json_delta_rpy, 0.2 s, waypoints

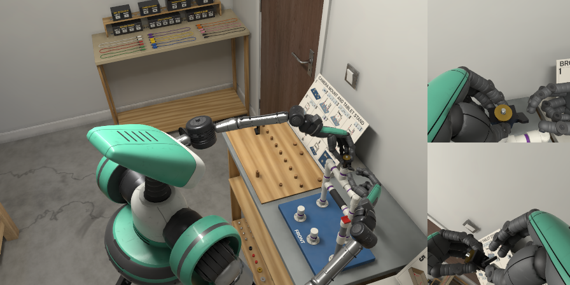R 594 -278 348, 36 93 -2, 93 -35 10, 18, tips 15 30 124, 24 63 126, 6 63 126, -10 40 66, -21 39 60. L 623 -221 359, -14 -64 -76, -94 34 -11, 15, tips 13 -32 124, 22 -61 125, 3 -63 125, -12 -55 122, -28 -57 109. Base. Camera -278 -688 1298, 45 60 -66, 76 -65 -7

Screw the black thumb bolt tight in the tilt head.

{"right": {"position": {"x": 1.8, "y": -0.4, "z": -1.5}, "rotation": {"roll": -11.7, "pitch": -21.3, "yaw": 2.3}, "grip": 0.18, "thumb": {"thumb_x": 0.1, "thumb_y": -0.4, "thumb_z": 0.0}, "index": {"index_x": 0.0, "index_y": 0.1, "index_z": 0.0}, "middle": {"middle_x": 0.0, "middle_y": 0.1, "middle_z": 0.0}, "ring": {"ring_x": -0.1, "ring_y": -0.3, "ring_z": -0.7}, "little": {"little_x": 0.6, "little_y": 0.0, "little_z": -0.8}}, "left": {"position": {"x": 1.1, "y": 0.1, "z": -2.6}, "rotation": {"roll": 0.1, "pitch": 0.0, "yaw": 0.0}, "grip": 0.01, "thumb": {"thumb_x": 2.0, "thumb_y": -35.2, "thumb_z": -16.1}, "index": {"index_x": -2.2, "index_y": 20.0, "index_z": -8.1}, "middle": {"middle_x": 1.2, "middle_y": 14.2, "middle_z": -6.8}, "ring": {"ring_x": 0.0, "ring_y": -1.0, "ring_z": 0.1}, "little": {"little_x": 0.0, "little_y": 0.1, "little_z": 0.0}}}
